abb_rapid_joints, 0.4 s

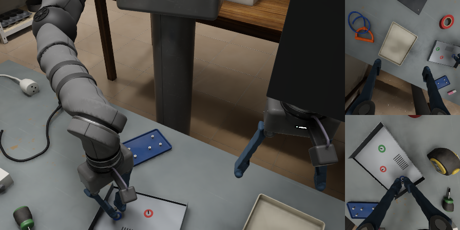R joints 70 -5 -73 45 96 -106 22, 631 44 43, 1 0 -100, 86 -51 1, 6. L joints 75 51 -65 87 126 -129 83, 577 358 204, 0 0 -100, 7 -100 0, 124. Camera 962 270 655, -72 -20 -67, -27 96 0
T_ROB_R: MoveAbsJ [69.7,-4.8,-73.4,44.9,96.3,-106.3,21.7], vmax, fine, tool0;
T_ROB_R: g_MoveTo 6.4;
T_ROB_L: MoveAbsJ [75.3,51.2,-64.9,87.2,126.3,-129.0,83.4], vmax, fine, tool0;
T_ROB_L: g_MoveTo 124.0;

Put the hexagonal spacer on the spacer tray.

T_ROB_R: MoveAbsJ [69.8,-3.5,-73.3,48.2,97.5,-108.2,24.3], vmax, fine, tool0;
T_ROB_R: g_MoveTo 6.3;
